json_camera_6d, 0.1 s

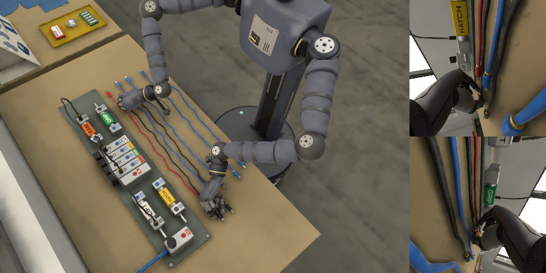R -350 -151 1438, -57 -17 80, -73 56 -40, 7, tips 14 31 124, 16 63 125, 6 43 74, -10 40 66, -21 39 59. L 48 275 1179, 43 89 16, 83 -45 33, 8, tips 14 -31 125, 15 -63 126, 7 -43 74, -10 -40 66, -22 -39 60. Base. Camera 1155, 2 -53 -85
{"right": {"position": [-0.350, -0.151, 1.438], "rotation": [0.383, 0.808, 0.446, -0.726, 0.563, -0.395], "gripper": 0.007, "thumb": [0.014, 0.031, 0.124], "index": [0.016, 0.063, 0.125], "middle": [0.006, 0.043, 0.074], "ring": [-0.010, 0.040, 0.066], "little": [-0.021, 0.039, 0.059]}, "left": {"position": [0.048, 0.275, 1.179], "rotation": [-0.364, 0.009, 0.932, 0.828, -0.454, 0.328], "gripper": 0.008, "thumb": [0.014, -0.031, 0.125], "index": [0.015, -0.063, 0.126], "middle": [0.007, -0.043, 0.074], "ring": [-0.010, -0.040, 0.066], "little": [-0.022, -0.039, 0.060]}, "base": [0.000, 0.000, 0.000]}

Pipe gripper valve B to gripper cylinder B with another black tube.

{"right": {"position": [-0.350, -0.151, 1.439], "rotation": [0.386, 0.807, 0.447, -0.725, 0.565, -0.393], "gripper": 0.002, "thumb": [0.015, 0.037, 0.123], "index": [0.016, 0.058, 0.124], "middle": [0.006, 0.043, 0.074], "ring": [-0.010, 0.040, 0.066], "little": [-0.021, 0.040, 0.059]}, "left": {"position": [0.048, 0.276, 1.180], "rotation": [-0.363, 0.006, 0.932, 0.829, -0.455, 0.326], "gripper": 0.008, "thumb": [0.015, -0.031, 0.125], "index": [0.015, -0.063, 0.126], "middle": [0.007, -0.043, 0.074], "ring": [-0.010, -0.041, 0.065], "little": [-0.021, -0.039, 0.060]}, "base": [0.000, 0.000, 0.000]}
